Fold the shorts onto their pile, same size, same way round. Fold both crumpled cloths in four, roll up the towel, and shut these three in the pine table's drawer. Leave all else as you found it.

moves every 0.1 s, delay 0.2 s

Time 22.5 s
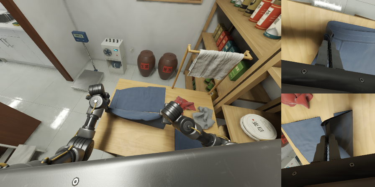C554 R535658320508594533479534408006e592637267 L432674342500600500523500597005e424637269 E494554

B556500501
B547500501
B534500500
B518500500
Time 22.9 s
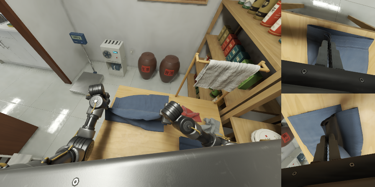C555 R535658319508594532479533408006e593636262 L432675341500600499523501597005e425637264 E494554

hold
hold
hold
hold
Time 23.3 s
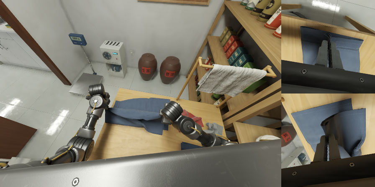C555 R535658319508594532479533408006e592636264 L432675341500600499523501597005e424637266 E494554

hold
hold
hold
hold
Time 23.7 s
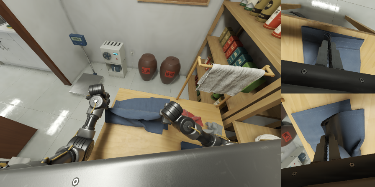C555 R535658319508594533479534408006e592636265 L432675341500600500523500597005e424637267 E494554

hold
hold
hold
hold
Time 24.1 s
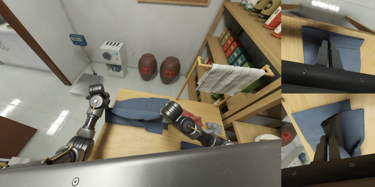C554 R535658319508594533479534408006e592637266 L432675341500600500523500597005e424637268 E494554

hold
hold
hold
hold
